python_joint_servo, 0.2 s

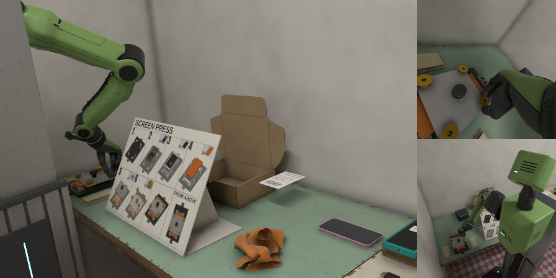R joints -51 52 110 -63 114, 170 -474 49, -4 4 -100, 27 -96 -5, 14, tips 10 33 123, 23 64 124, 6 60 125, -10 41 57. Torso joints 809. Base. Camera -1096 345 528, 66 -70 -26, -74 -66 -10
arm.servo_j([-0.882, 0.912, 1.913, -1.108, 1.987])
arm.gripper.move(0.014)
arm.move_thumb(0.010, 0.033, 0.123)
arm.move_index(0.023, 0.064, 0.124)
arm.move_middle(0.006, 0.060, 0.125)
arm.move_ring(-0.010, 0.041, 0.057)
torso.move(0.809)
base.move(0.000, 0.000, 0.000)

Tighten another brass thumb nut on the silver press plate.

arm.servo_j([-0.814, 0.851, 1.916, -1.230, 2.048])
arm.gripper.move(0.000)
arm.move_thumb(0.018, 0.059, 0.113)
arm.move_index(0.022, 0.057, 0.122)
arm.move_middle(0.005, 0.046, 0.118)
